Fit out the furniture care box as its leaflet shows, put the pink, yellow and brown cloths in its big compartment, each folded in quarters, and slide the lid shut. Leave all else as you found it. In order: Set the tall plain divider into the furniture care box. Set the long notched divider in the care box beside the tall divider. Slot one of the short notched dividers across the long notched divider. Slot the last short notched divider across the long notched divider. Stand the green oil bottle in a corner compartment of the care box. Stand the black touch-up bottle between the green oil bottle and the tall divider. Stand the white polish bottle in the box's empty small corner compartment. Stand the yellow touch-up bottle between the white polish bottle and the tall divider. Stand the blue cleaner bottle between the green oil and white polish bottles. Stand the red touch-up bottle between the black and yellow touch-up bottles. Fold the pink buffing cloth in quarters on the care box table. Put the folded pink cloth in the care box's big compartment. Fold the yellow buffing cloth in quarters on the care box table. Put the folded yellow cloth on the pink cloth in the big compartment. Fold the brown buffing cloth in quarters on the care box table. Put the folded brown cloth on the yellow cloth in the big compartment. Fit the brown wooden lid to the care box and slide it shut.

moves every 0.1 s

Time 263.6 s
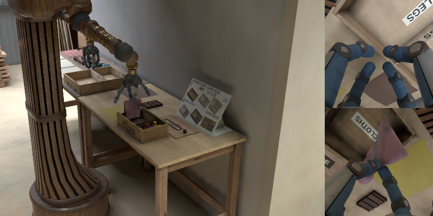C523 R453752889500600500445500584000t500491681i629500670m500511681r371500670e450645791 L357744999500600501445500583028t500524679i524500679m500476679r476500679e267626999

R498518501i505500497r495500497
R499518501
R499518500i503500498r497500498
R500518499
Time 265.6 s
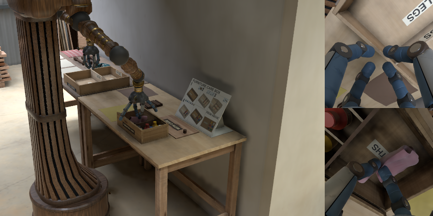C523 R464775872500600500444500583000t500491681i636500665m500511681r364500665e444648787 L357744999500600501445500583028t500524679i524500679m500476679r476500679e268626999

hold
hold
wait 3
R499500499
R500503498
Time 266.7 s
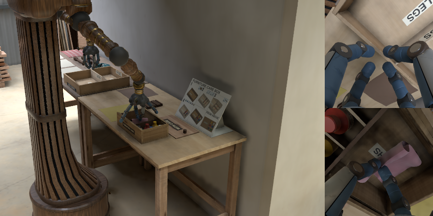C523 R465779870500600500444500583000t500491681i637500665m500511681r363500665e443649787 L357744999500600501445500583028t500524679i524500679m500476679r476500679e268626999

R501507497
R501507498
R500507498i501500499
R500507497
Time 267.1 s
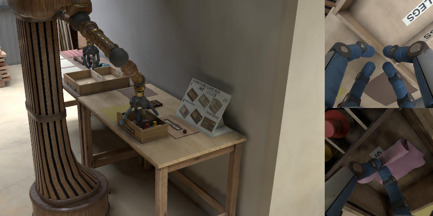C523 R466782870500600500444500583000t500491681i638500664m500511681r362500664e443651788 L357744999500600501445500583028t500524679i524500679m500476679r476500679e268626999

R500506497
R500504498
hold
hold
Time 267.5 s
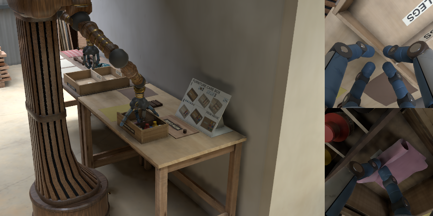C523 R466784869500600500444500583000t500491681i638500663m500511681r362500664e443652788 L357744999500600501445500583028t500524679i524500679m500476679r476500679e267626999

hold
R499498500t500504497i501500500m500494496r499500499
R499497500t500499498i504500498m500499497r496500497
R499497500t500492500i506500495m500504498r493500495
R499497499t500491499i505500496m500506498r494500495
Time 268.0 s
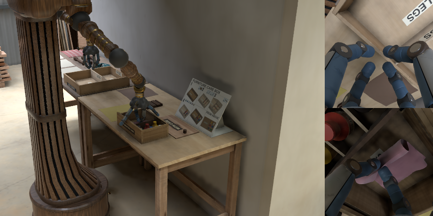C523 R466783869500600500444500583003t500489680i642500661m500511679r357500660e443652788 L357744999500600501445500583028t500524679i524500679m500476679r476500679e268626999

R500496499i504500496
R500496499t500498499r498500498
R499496500i504500496m500502501
R499495500i503500497
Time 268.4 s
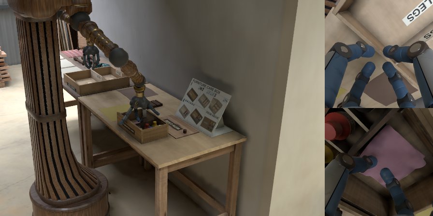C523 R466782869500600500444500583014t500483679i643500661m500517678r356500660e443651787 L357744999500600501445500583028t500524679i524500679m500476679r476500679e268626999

R499491499
R499485499
R499483500i503500497
R499482501t500498500m500502500
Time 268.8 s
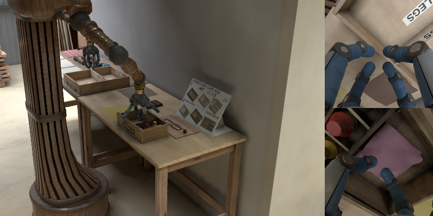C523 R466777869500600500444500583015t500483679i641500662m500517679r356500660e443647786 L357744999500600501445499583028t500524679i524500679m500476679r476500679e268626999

R498477504t500492500i503500497m500508500
R496473508t500490500i503500497m500510500
R495471510i503500497
R495473510i503500497
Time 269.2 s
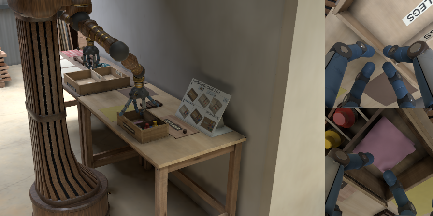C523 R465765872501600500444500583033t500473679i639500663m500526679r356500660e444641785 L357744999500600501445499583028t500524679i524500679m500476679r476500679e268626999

R496484506i503500497
R499494501i503500497
Ri504500496
hold
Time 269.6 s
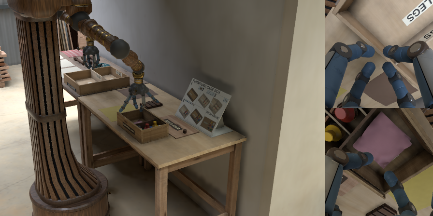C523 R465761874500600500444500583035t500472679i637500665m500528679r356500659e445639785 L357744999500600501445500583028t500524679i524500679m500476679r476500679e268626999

Ri506500495
R499500500
Lt500504502i506500502m500496501r494500502
Ri505500496 Lt500525507i532500507m500475506r468500507
